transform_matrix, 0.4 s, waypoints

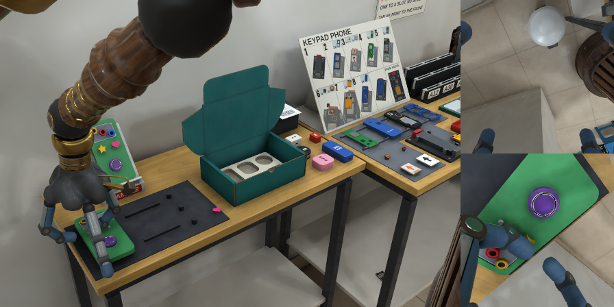R 658 0 880, 4 8 -100, 43 90 9, 23, tips 0 -18 155, 143 0 160, 0 24 163, -144 0 160. L 728 241 1124, 0 0 -100, 0 -100 0, 195, tips 0 110 179, 110 0 179, 0 -110 179, -110 0 179. Camera 3 489 1552, 43 -73 -52, -86 -50 0
right matrix: -0.903 0.429 0.042 0.658 0.431 0.899 0.079 0.000 -0.003 0.090 -0.996 0.880; gripper: 0.023; thumb: 0.000 -0.018 0.155; index: 0.143 0.000 0.160; middle: 0.000 0.024 0.163; ring: -0.144 0.000 0.160
left matrix: 1.000 0.000 0.000 0.728 0.000 -1.000 0.001 0.241 0.000 -0.001 -1.000 1.124; gripper: 0.195; thumb: 0.000 0.110 0.179; index: 0.110 0.000 0.179; middle: 0.000 -0.110 0.179; ring: -0.110 0.000 0.179

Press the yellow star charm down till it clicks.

right matrix: -0.903 0.427 0.046 0.660 0.430 0.898 0.095 0.004 -0.001 0.106 -0.994 0.870; gripper: 0.041; thumb: 0.000 -0.036 0.170; index: 0.146 0.000 0.157; middle: 0.000 0.029 0.163; ring: -0.147 0.000 0.156
left matrix: 1.000 0.001 -0.003 0.730 0.001 -1.000 0.000 0.242 -0.003 0.000 -1.000 1.122
